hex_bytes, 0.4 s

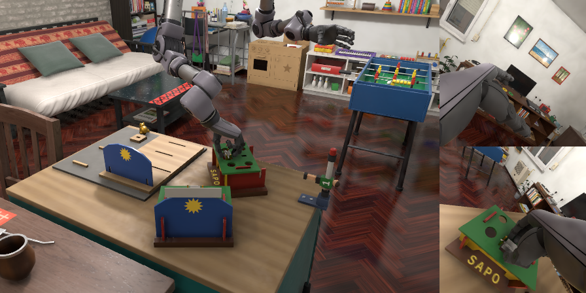R 38 552 1020, 4 100 -2, 96 -4 29, 29, tips 15 25 124, 22 69 125, 5 68 125, -11 40 66, -27 38 59. L 432 230 1319, 8 18 -98, -98 21 -4, 96, tips 15 12 123, 26 -105 124, 5 -106 125, -16 -106 122, -40 -102 103. Base. Camera 1443, 1 46 89, 100 -2 0

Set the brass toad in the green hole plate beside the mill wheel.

7F780C6F88008008009BA8017B080180B85380080084C801800800800800800800800800800800800800000800800800800800800800800800800800800800800800800800800
